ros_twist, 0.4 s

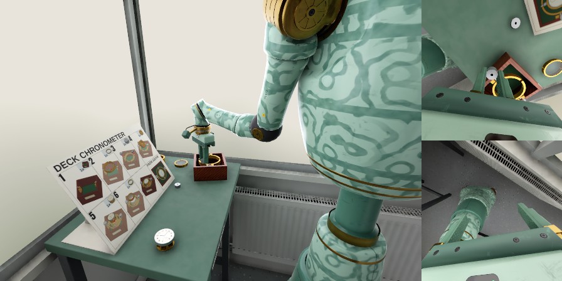R 263 -171 159, 1 0 -100, 28 -96 0, 110. L 403 369 120, -1 -1 -100, 94 34 -1, 23. Base. Camera -397 492 517, 92 -18 -36, -20 -98 -2

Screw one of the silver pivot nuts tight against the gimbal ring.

right_twist: {linear: {x: 0.000, y: 0.000, z: 0.000}, angular: {x: 0.00, y: 0.00, z: 0.00}}
right_gripper: {position: 0.110}
left_twist: {linear: {x: 0.051, y: -0.051, z: -0.018}, angular: {x: 0.01, y: 0.00, z: 0.15}}
left_gripper: {position: 0.012}
cmd_vel: {linear: {x: 0.000, y: 0.000}, angular: {z: 0.000}}
